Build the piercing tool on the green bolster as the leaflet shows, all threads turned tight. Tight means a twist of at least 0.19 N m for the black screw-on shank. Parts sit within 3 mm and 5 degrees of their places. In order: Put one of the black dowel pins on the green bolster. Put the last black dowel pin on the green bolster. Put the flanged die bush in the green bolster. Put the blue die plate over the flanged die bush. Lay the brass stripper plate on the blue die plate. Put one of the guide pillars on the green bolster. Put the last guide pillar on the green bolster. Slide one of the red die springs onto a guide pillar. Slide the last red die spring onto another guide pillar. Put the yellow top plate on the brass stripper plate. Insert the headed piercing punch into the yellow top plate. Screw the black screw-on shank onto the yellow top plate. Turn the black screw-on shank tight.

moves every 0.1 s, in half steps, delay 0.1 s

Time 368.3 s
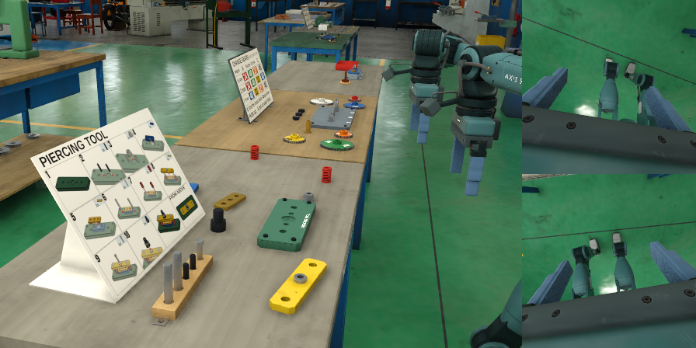C520 R599590568499600500510500600110e629547636 L599589487500600501509499600110e624540416

hold
B503501499
B512502497
B525504493
B538507490
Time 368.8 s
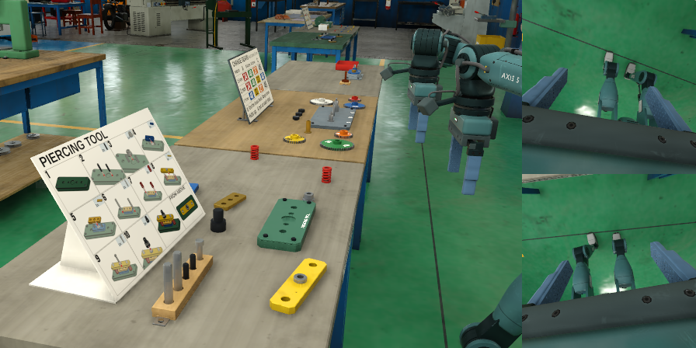C520 R593590569499600500511500599110e626547636 L592589488499600501511500599110e618540417

B548509487
B556510485
B562511483
B566511482
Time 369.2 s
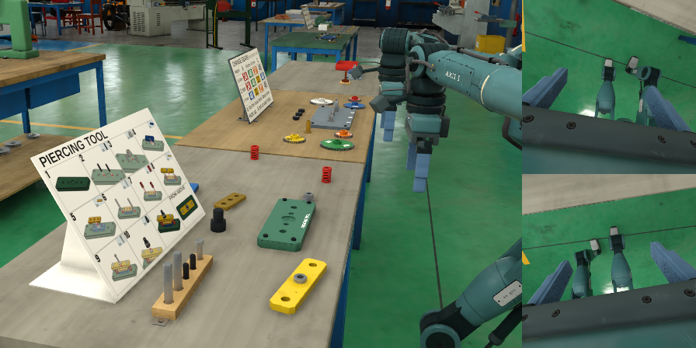C520 R574590571499600500515500599110e608547638 L570589490499600501514500599110e591540418

B567512482
B565511482
B560511483
B554509485
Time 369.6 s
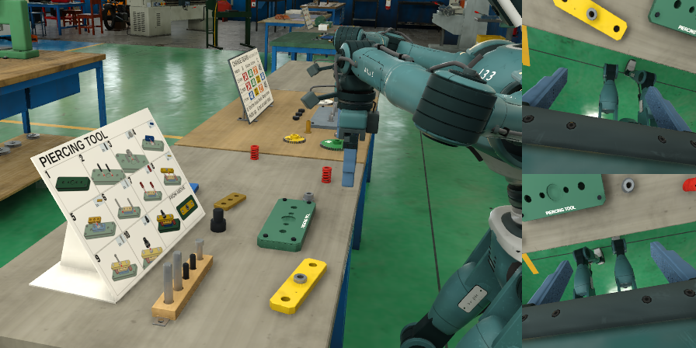C520 R546590577500600500520500598110e586547640 L537589496500600501520499598110e558540422

B545508488
B535506491
B522504494
B510502497
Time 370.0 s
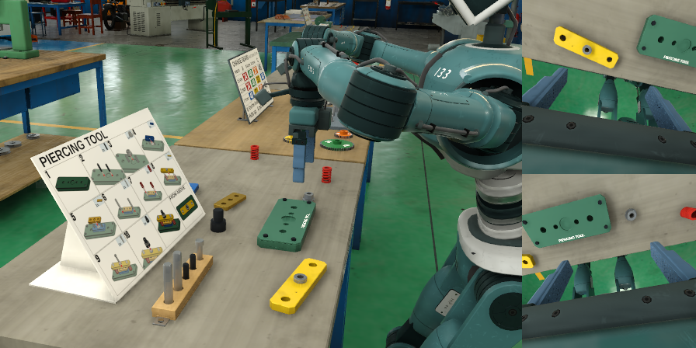C520 R534590579500600500523500597110e574547642 L524589499500600501522499597110e540540425

hold
hold
hold
hold
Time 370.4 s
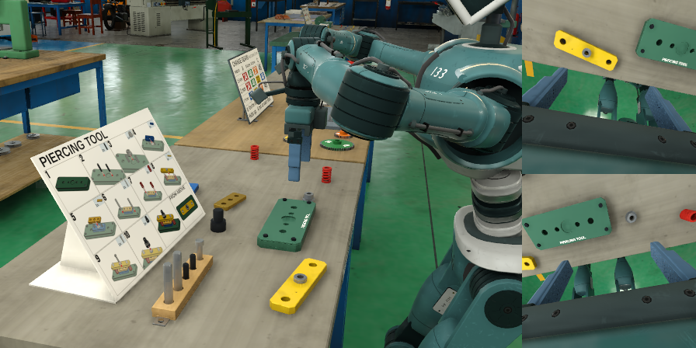C520 R534590579499600500523500597110e574547642 L524589499500600501523500597110e539540425

hold
hold
R503506508500500500496 L491504496500496500496
R507516519500500500484 L477510492500490500485
R514534537 L455522484500482500500
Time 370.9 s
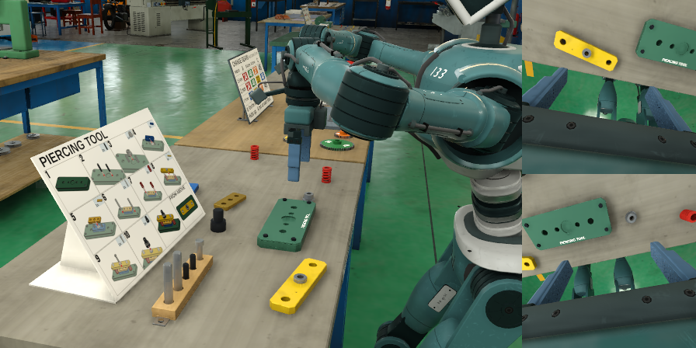C520 R535591580499600500523500597106e575548644 L522590498500600501521499598105e539541425

R520548553500500500480 L437530478500474500482
R524558563 L423536472500468500500
R526564569500500500482 L417538469500466500482
R527566571 L415540469497466501500
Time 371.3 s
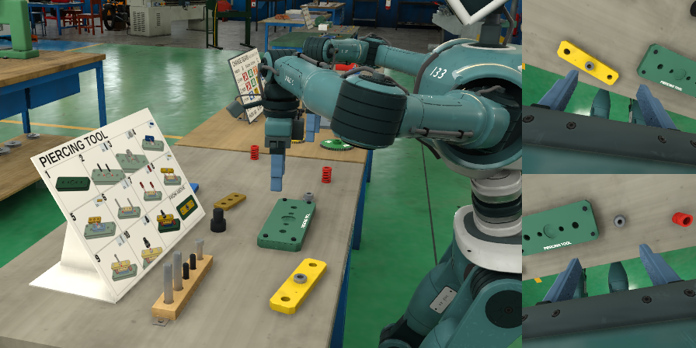C520 R539601591499600500523500597077e586554652 L509596494500600501501499600078e539545425

R525564571501500498482 L415540470497464501482
R524560568 L415538470499464502500e486508516
R524556563500500500492 L415540469499464502483
R518544548 L415538469499466502500
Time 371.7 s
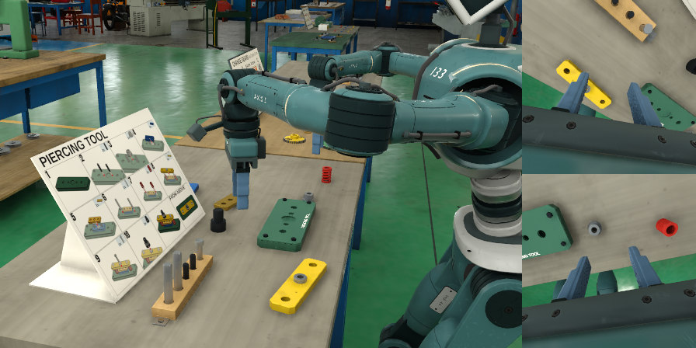C520 R544614606500600500523500597051e600559658 L491604488500600500476500597052e535547428

R512530532 L416538471500466500486
R504514515 L422538474500468500500
L434538477499472502496
L455530484499482502500
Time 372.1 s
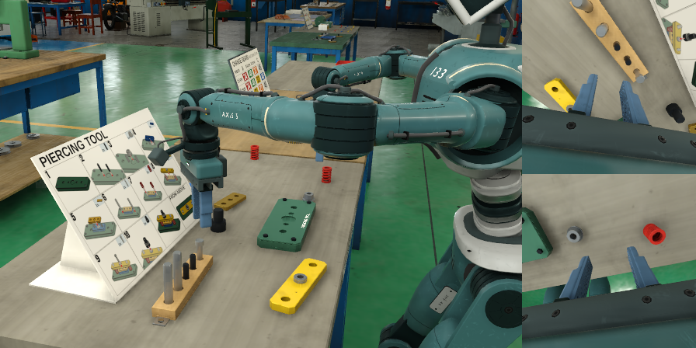C520 R546620611500600500523500597050e604560659 L474612482501600500454500589030e531551435

L475520493499490502500
L490508498
L497502501
hold
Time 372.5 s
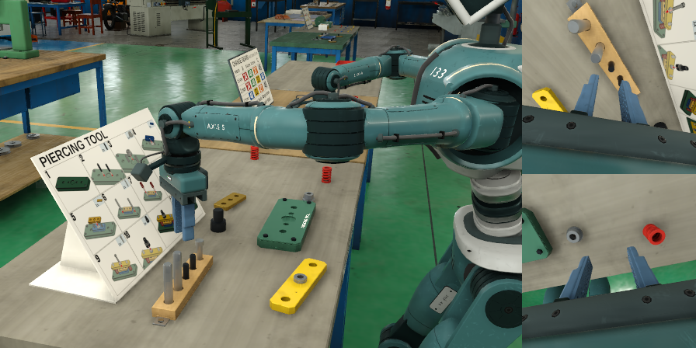C520 R546620611500600500523500597050e604560659 L469615480500600500448500585030e530553437

hold
L500500500
L500502500
L500510500
L501522503
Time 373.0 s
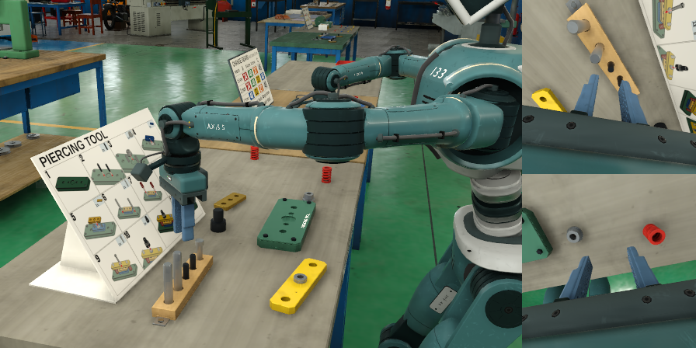C520 R546619611500600500523500597050e604560659 L469616480500600500448500585030e530553437

L500538504e498510505
L501550507e497512507
L502554505
L502554505502500501494
